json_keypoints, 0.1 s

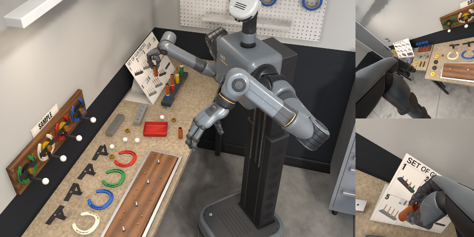R 250 -617 1099, -2 0 -100, 46 -89 0, 13, tips 17 29 123, 25 59 125, 6 60 125, -14 42 57. L 481 381 1427, -1 0 -100, -100 0 1, 96, tips 17 13 122, 29 -106 123, 6 -107 125, -18 -107 121. Base. Camera 986 1257 2318, -33 -71 -63, -90 44 -3
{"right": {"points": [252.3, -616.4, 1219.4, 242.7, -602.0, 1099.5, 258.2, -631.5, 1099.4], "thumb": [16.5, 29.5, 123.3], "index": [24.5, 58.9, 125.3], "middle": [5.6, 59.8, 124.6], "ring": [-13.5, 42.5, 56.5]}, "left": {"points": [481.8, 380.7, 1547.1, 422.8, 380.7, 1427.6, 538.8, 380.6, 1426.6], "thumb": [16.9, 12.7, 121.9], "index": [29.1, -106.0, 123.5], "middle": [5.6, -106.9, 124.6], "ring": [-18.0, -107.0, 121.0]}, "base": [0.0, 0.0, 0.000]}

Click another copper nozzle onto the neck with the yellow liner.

{"right": {"points": [244.9, -616.3, 1221.4, 239.3, -607.8, 1101.5, 248.6, -625.5, 1101.4], "thumb": [19.3, 49.5, 116.9], "index": [23.6, 47.5, 121.5], "middle": [5.6, 50.4, 120.1], "ring": [-13.3, 41.7, 57.1]}, "left": {"points": [472.2, 380.9, 1550.3, 414.2, 380.9, 1430.3, 530.2, 380.9, 1430.3]}, "base": [-50.9, 0.0, 0.000]}
